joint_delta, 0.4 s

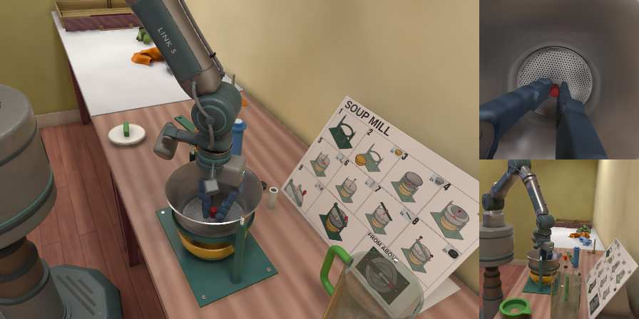R joints 64 49 97 0 35 -85, 279 -513 875, -1 2 -100, -36 93 2, 14. Torso joints 256. Camera -125 -855 1413, 66 45 -60, 61 -79 8

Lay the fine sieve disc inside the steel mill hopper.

R500501499499501500515
